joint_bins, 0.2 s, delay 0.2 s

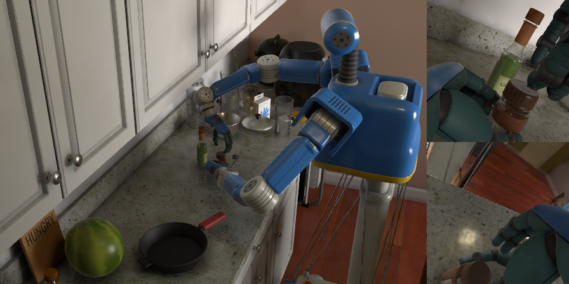R joints 85 25 -84 64 -50 84 79, 521 38 138, 0 -1 -100, -87 50 -1, 57, tips 15 11 124, 21 83 126, 4 83 125. L joints 29 54 -63 103 125 3 4, 522 44 53, -1 -92 -38, -100 1 1, 35, tips 18 -22 124, 20 -72 125, 3 -71 125. Torso joints 739. Camera -165 1802 1194, 33 -81 -48, -93 -38 0

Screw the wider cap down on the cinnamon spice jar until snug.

129 128 128 128 128 129 128 151 128 128 128 128 128 128 128 128 128 114 120 164 107 125 91 122 52 127 128 128 128 128 128 128 128 128 128
